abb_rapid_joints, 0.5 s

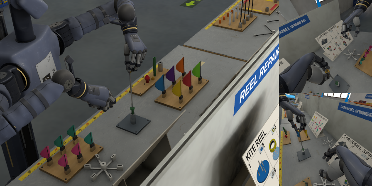R joints 96 71 -73 127 102 -63 43, 417 -156 269, -17 38 -91, 91 42 0, 33, tips 15 23 124, 24 70 125, 6 70 125, -10 40 66, -21 39 59. L joints 102 55 -78 120 100 -64 36, 442 92 283, -14 -24 -96, -79 62 -4, 9, tips 15 -34 124, 24 -57 125, 7 -58 125, -10 -41 60, -22 -40 55. Torso joints 544. Base. Camera 983 -1290 1139, -29 78 -55, 95 31 -5
T_ROB_R: MoveAbsJ [96.3,70.9,-72.9,127.4,101.9,-63.3,43.3], vmax, fine, tool0;
T_ROB_R: g_MoveTo 32.6;
T_ROB_R: Set_thumb [15.1,22.7,124.1];
T_ROB_R: Set_index [23.8,70.4,125.1];
T_ROB_R: Set_middle [6.0,70.3,124.9];
T_ROB_R: Set_ring [-9.7,40.4,65.6];
T_ROB_R: Set_little [-21.3,39.2,59.1];
T_ROB_L: MoveAbsJ [102.4,55.0,-77.5,120.3,99.7,-64.5,36.3], vmax, fine, tool0;
T_ROB_L: g_MoveTo 8.6;
T_ROB_L: Set_thumb [15.0,-34.2,124.3];
T_ROB_L: Set_index [23.5,-57.3,125.4];
T_ROB_L: Set_middle [6.6,-58.3,125.2];
T_ROB_L: Set_ring [-9.8,-41.1,60.3];
T_ROB_L: Set_little [-21.8,-40.0,54.6];
Set_torso [544.5];
Set_base [0.0,0.0,0.0];

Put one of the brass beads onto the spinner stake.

T_ROB_R: MoveAbsJ [95.9,71.0,-73.1,127.6,101.6,-63.0,43.3], vmax, fine, tool0;
T_ROB_R: g_MoveTo 33.1;
T_ROB_R: Set_thumb [15.3,22.4,124.2];
T_ROB_R: Set_index [23.8,70.6,125.2];
T_ROB_R: Set_middle [6.0,70.5,124.9];
T_ROB_R: Set_ring [-9.7,40.5,65.5];
T_ROB_R: Set_little [-21.1,39.2,59.0];
T_ROB_L: MoveAbsJ [91.9,57.9,-84.0,125.3,87.1,-54.1,37.2], vmax, fine, tool0;
T_ROB_L: g_MoveTo 0.0;
T_ROB_L: Set_thumb [15.1,-39.6,123.2];
T_ROB_L: Set_index [22.9,-54.5,124.5];
T_ROB_L: Set_middle [6.5,-55.7,124.2];
T_ROB_L: Set_ring [-9.8,-41.1,60.4];
T_ROB_L: Set_little [-21.6,-39.9,54.7];
Set_torso [547.3];
